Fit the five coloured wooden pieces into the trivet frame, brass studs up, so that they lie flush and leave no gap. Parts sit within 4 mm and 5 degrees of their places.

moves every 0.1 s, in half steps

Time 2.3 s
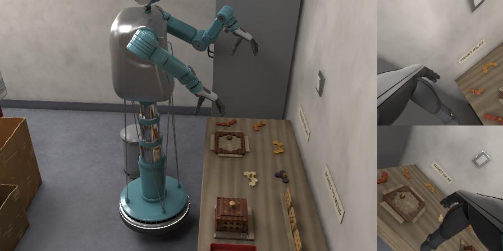C532 R523723629500600500600500498096t515488623i521606624m504606625e456629593 L572685716500600500400500502096t515512623i521394624m504394625e519684764

hold
B501497498
B503490494
B506480489
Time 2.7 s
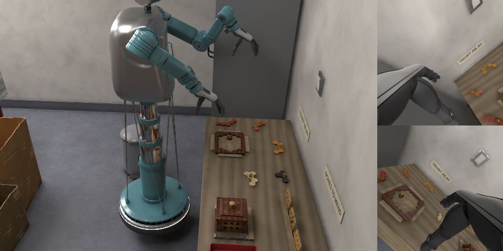C532 R523723626500600499600500497096t515488623i521606624m504606625e456629591 L573685713500600500400500503096t515512623i521394624m504394625e520684761

B509470484
B511462478
B513454474
B514448471
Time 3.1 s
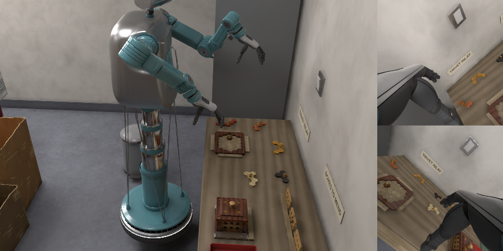C532 R521723602500600500599500490096t515488623i521606624m504606625e451629574 L576685684500600500401500510096t515512623i521394624m504394625e527684739

B516443468
B517439465
B517438464
B517438465
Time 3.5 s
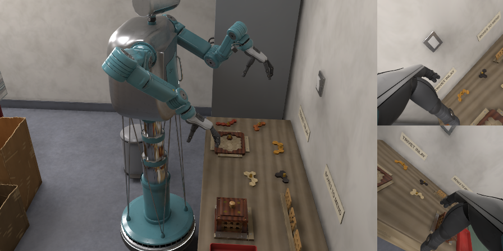C532 R513723566500600500598500479096t515488623i521606624m504606625e442629546 L578685642500600500402500521096t515512623i521394624m504394625e534684703

B516439466
B515442467
B515446469
B514452472
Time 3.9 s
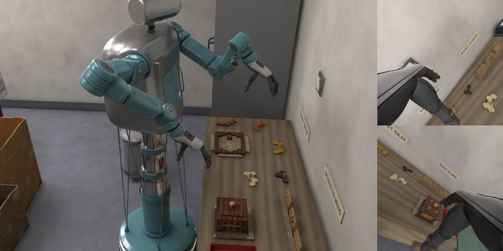C532 R503723534500600500595500469096t515488623i521606624m504606625e429629521 L574685603500600500405500531096t515512623i521394624m504394625e538684667

B512459477
B509467482
B506476486
B504486491
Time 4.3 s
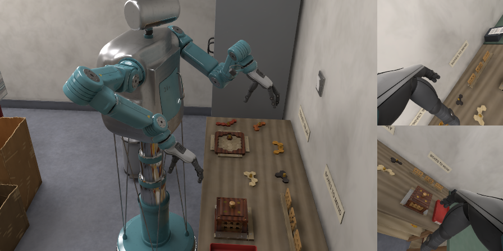C532 R496724517500600500593500464096t515488623i521606624m504606625e421629507 L571685582500600500407500536096t515512623i521394624m504394625e538684646

hold
hold
hold
hold
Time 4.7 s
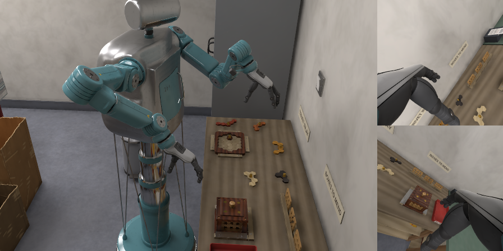C532 R496723518500600500593500464096t515488623i521606624m504606625e420629506 L571685583500600500407500536096t515512623i521394624m504394625e538684645

hold
hold
hold
hold
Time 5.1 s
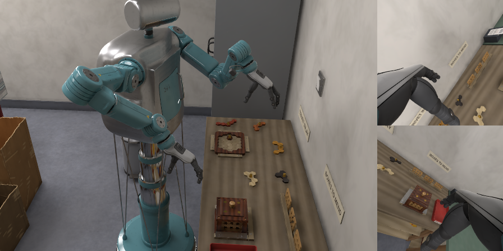C532 R496723517500600500593500464096t515488623i521606624m504606625e420629506 L571685582500600500407500536096t515512623i521394624m504394625e538684645

R500504500 L500504500
R501514498e488528497 L501514498e496518494
R501528498e484548497 L500528500e493534491
R500540500e486558498 L500540500e493546491
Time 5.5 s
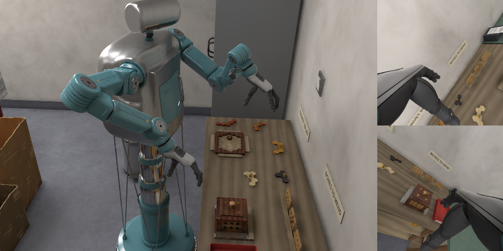C532 R496728517500600500593500464096t515488623i521606624m504606625e418635505 L571689582500600500407500536096t515512623i521394624m504394625e537688644

R500548500e489562495 L501548498e496552494
R500552500e493562497 L501552498e510546507
R500546500e496552498 L500546500e523534516
R500540500e498544499 L502540501e527528518
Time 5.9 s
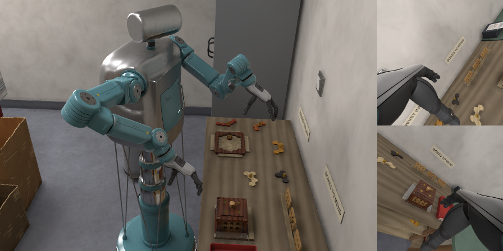C532 R496738517500600500593500464096t515488623i521606624m504606625e417647504 L571700582500600500407500536096t515512623i521394624m504394625e539698645

R499540502e500542500 L502540501e526526515
R499538502e500538500 L500540500e523528512
R502538501e502538501 L500538500e521528511
R500540500e502540501 L500540500e521528511
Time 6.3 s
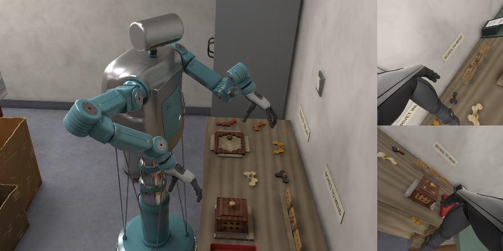C532 R496747517500600500593500464096t515488623i521606624m504606625e417656504 L572708582500600500407500536096t515512623i521394624m504394625e544704648

R500540500e502540501 L500538500e520528509
R501540498e502538501 L500540500e520530509
R501540498e502540501 L500542500e520530509
R500540500e500538500 L500540500e520530509
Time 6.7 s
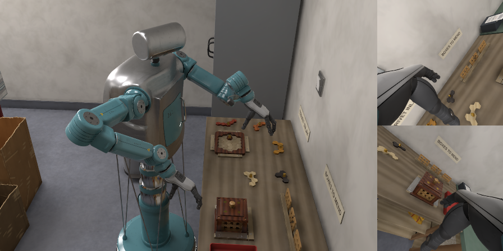C532 R496756517500600500593500464096t515488623i521606624m504606625e417665504 L572718582500600500407500536096t515512623i521394624m504394625e548711650

R500536500e497540501 L499534502e521526507
R500530500e491540505 L499528502e518524503
R501520498e491528505 L500516500e515516500
L498504499e507504499
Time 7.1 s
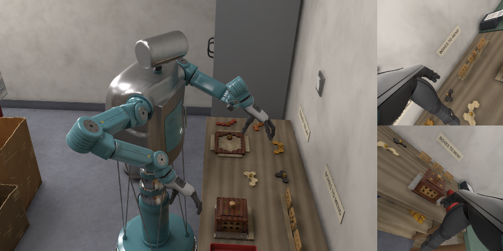C532 R496761517500600500593500464096t515488623i521606624m504606625e416672505 L571722582500600500407500536096t515512623i521394624m504394625e552716651

hold
hold
hold
hold
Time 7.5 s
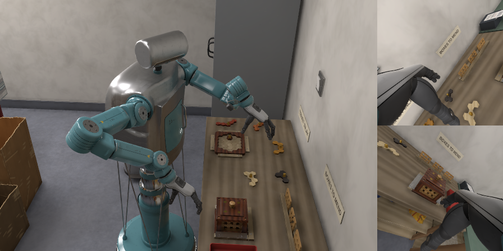C532 R496761517500600500593500464096t515488623i521606624m504606625e416672505 L571722582500600500407500536096t515512623i521394624m504394625e552715651

hold
Li501500500
Lm501500500
R500500500 Li502500500m502500500
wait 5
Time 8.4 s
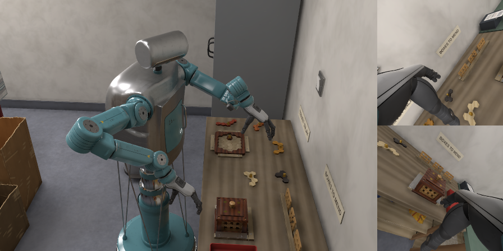C532 R496761517500600500593500464096t515488623i521606624m504606625e416672505 L571722582500600500407500536096t515512623i523394624m506394625e552716651

L510512502500502500500t500496501i500507501m500504500e507498514
L522526505500506500500t500491501i500513501m500510500e516496533
L542546509500510500500t500489501i501514501m500512500e526494552
L560562512500516500500t500487500i501511500m500512500e527492564
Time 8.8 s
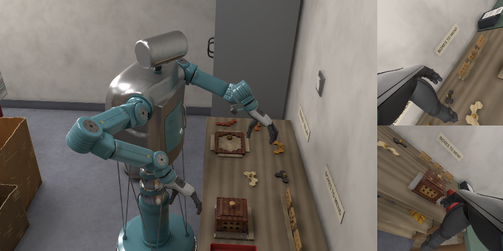C532 R496761517500600500593500464096t515488623i521606624m504606625e416672505 L578729583500600500409500541080t515502624i524409626m506405625e556715657

L573570513500518500500t500488500i500511500m500512500e518506560
L576572515497520501500t500488500i500511500m500512500e508520547
L574576514499520502500t500487500i500511500m500512500e501526538
L574578514500518500500t500489500i500512500m500512500
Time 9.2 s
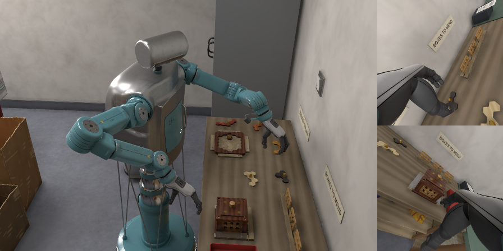C532 R496761517500600500593500464096t515488623i521606624m504606625e416672505 L594745586499600500416499554050t515486624i524423626m506420625e558717667

L570580514498518499500t500490500i500505500m500512500
L566584513498518499500t500491500i500506500m500505500
L556588511498514499500t500497500m500505500
L544586508501512498500t500497500
